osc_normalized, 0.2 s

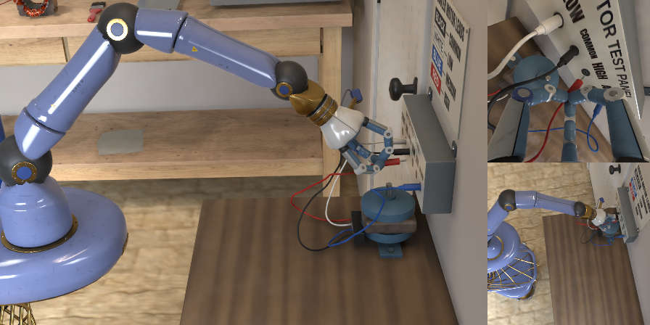R 774 -2 185, 72 -9 -68, 28 -87 41, 3, tips 0 -10 132, 7 4 129, -7 7 133. Base. Camera 592 -1232 885, -6 87 -49, 100 4 -6

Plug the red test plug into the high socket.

[0.000, 0.000, 0.000, -0.001, 0.007, 0.000, 1.00, 0.000, 0.000, 0.000, 0.000, 0.000, 0.000, 0.000, 0.000, 0.000, 0.000, 0.000, 0.000]
